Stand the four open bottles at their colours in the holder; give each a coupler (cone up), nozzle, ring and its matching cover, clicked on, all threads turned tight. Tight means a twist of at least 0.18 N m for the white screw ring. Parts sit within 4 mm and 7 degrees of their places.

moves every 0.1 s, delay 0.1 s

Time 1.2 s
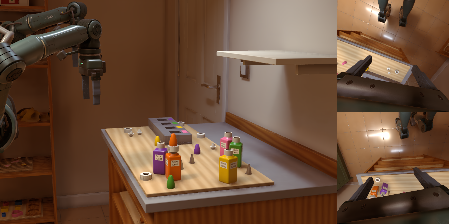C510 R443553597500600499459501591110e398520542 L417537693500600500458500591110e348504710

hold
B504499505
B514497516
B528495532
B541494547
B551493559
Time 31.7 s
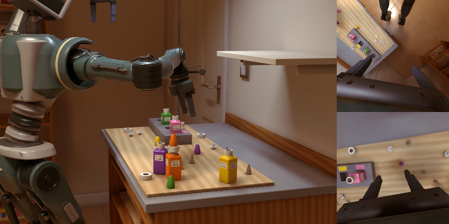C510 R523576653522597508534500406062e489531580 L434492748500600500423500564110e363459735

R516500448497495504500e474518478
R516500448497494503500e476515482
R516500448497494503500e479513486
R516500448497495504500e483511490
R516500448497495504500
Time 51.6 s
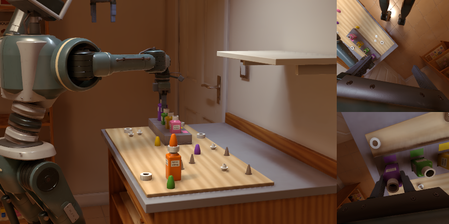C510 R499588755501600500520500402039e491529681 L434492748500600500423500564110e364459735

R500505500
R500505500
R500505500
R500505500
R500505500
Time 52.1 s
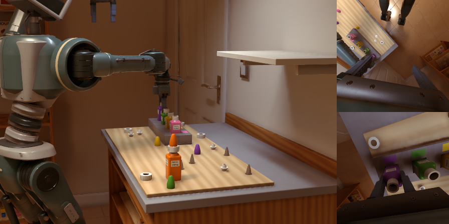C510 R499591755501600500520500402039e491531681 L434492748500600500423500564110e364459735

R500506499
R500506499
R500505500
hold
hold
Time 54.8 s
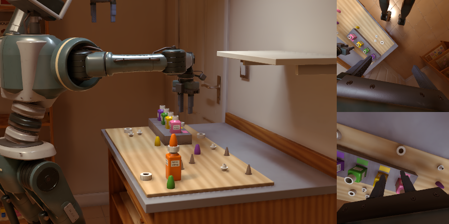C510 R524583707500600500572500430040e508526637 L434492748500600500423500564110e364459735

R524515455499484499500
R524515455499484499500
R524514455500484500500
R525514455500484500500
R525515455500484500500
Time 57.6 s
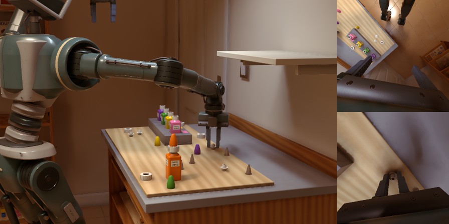C510 R546608664500600500597500478023e504533606 L434492748500600500423500564110e363459735

R487475525e503492508
R481479537e506492518
R477481543500500500500
R476481543
R476481543
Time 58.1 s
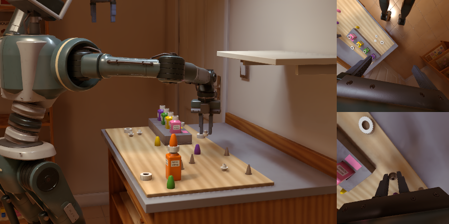C510 R539597678500600500597500478023e506530613 L434492749500600500423500564110e364459735

R476481544
R476482544
R477482543
R476482543
R476482544e498490537
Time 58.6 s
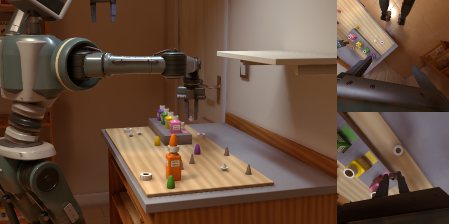C510 R527587701500600500597500478023e508528629 L434492748500600500423500564110e364459735

R476486544
R476488545
R475492546
R475493546501500500500
R474495546
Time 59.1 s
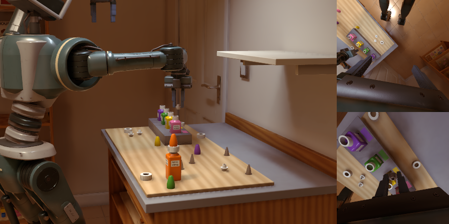C510 R514579725500600499597499478023e506524652 L434492748500600500423500564110e364459735

R475495545
R475495545
R477496542
R483503531
R489509519
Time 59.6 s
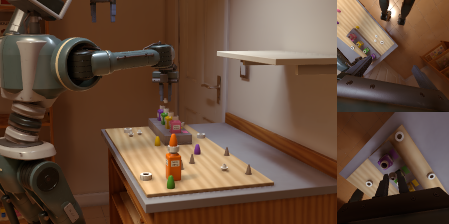C510 R501576749500600500597500478023e495523675 L434492749500600500423500564110e364459735

R496508508
hold
hold
R500500500
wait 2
R500501500
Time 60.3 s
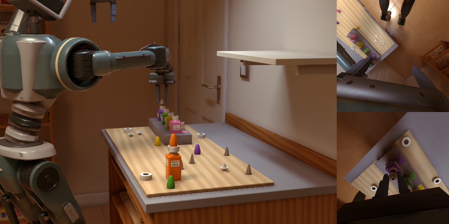C510 R499579755501600500597499478023e491525680 L434492748500600500423500564110e364459735

R500503500
R501505501
R501505501
R500505500
R500505500
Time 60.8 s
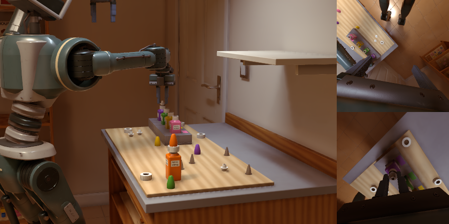C510 R499581755501600500597499478023e491526680 L434492748500600500423500564110e364459735

R500506500
R500505500
R500504500
hold
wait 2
R500502500500500501513
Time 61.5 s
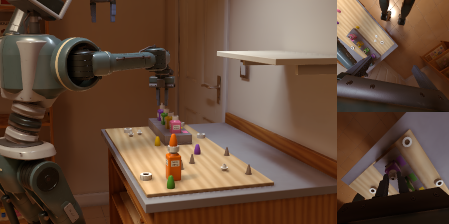C510 R499583755501600500597499478023e491527680 L434492748500600500423500564110e364459735

hold
hold
hold
hold
hold
hold
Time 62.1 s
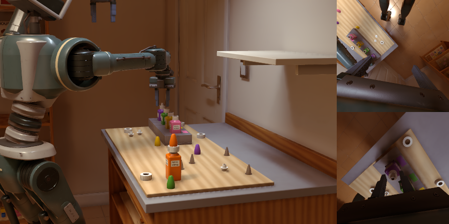C510 R499583755500600500597500478036e491527680 L434492748500600500423500564110e364459735

R500487498
R501476493500498500500
R505478476500493499500
R509490459500487500500
R513498449500485500500
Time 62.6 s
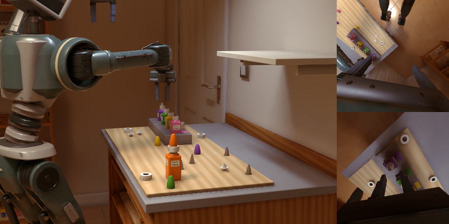C510 R500576748501600501599499484036e495523676 L434492749500600500423500564110e364459735

R514501447499484500500
R515503448499484500500e519498448
R516503448499484500500
R519503448500484500500
R520503449500484501500
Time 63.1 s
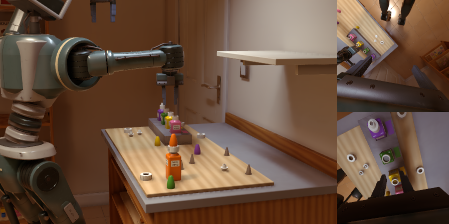C510 R507577721501600501599499514036e506523649 L434492749500600500423500564110e363459735

R521503450499484501500
R523503451499484500500
R524505453499484499500
R526507452499484499500
R527510454499485500500
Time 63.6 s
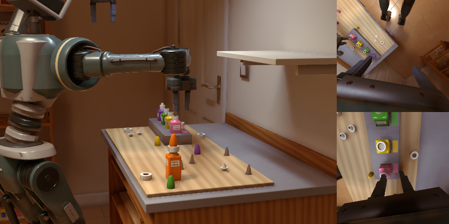C510 R519579694500600500591499542036e508525623 L434492748500600500423500564110e363459735

R527513456500485500500
R528516457500485500500
R529517458499485500500
R530518459499485500500
R530517460500485500500
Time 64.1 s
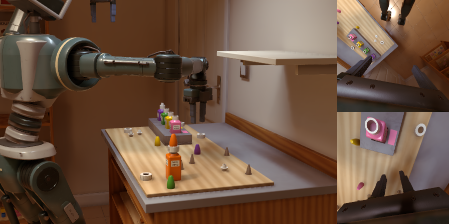C510 R534587671500600500576500565036e503528604 L434492748500600500423500564110e363459735

R532517459500484499500
R533516460500484499500
R533515461499485500500
R532514464499486500500
R525514473500489499500
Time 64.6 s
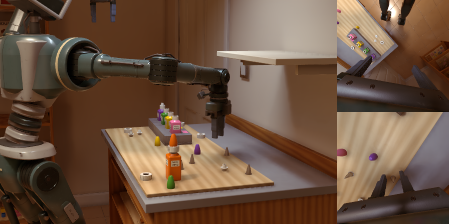C510 R550595649499600500555500584036e500530596 L434492748500600500423500564110e363459735

R516513483500493499500
R507508492499496500500
hold
hold
hold
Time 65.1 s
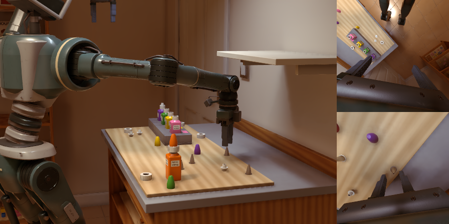C510 R556600643500600500547500589036e500531597 L434492749500600500423500564110e363459735

R500500500
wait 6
R499511501
R499521502e502499503
R499522502
R500516502
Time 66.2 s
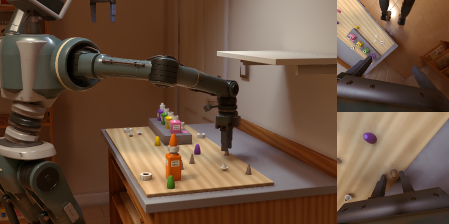C510 R556605643500600500547500588036e500531597 L434492748500600500423500564110e364459735

R499510500
hold
hold
R500499500501500500476
R500500500
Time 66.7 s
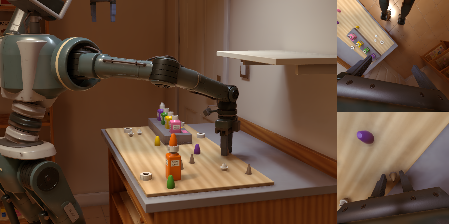C510 R556609644500600500547500588036e501532599 L434492748500600500423500564110e364459735

R500501500500500500500
hold
hold
hold
R500500500500500500496
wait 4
R497489506
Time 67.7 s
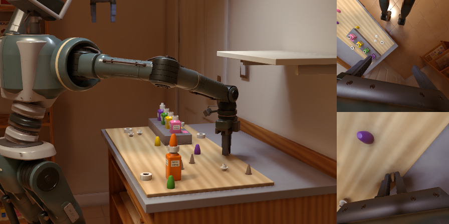C510 R556609644500600500547500588015e501532598 L434492748500600500423500564110e364459735

R493478514
R485476529
R478482542
R475485548
R474485548
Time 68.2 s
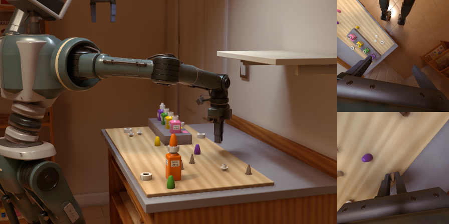C510 R549599657500600500547500588015e502530600 L434492748500600500423500564110e364459735

R473484549
R474485549
R474486549
R474486548e508494531
R474485548e505492534
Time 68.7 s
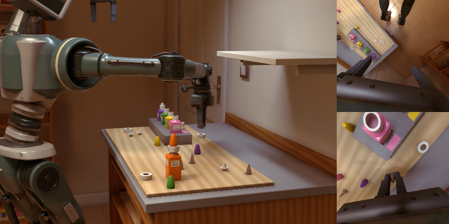C510 R535591684500600500547500588015e506529614 L434492748500600500423500564110e364459735

R474485548e505494538
R474485548501500501500e503495540
R474486548e501494542
R474487548e498494543 Le501502500
R473487549
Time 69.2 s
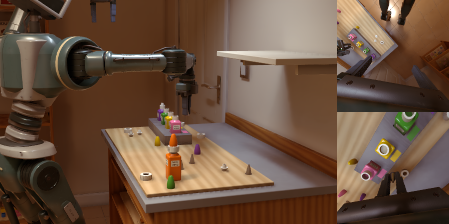C510 R522583709499600500547500588015e508526634 L434492748500600500423500564110e363458735

R474488549
R474488549
R473490549
R473491549
R473491549
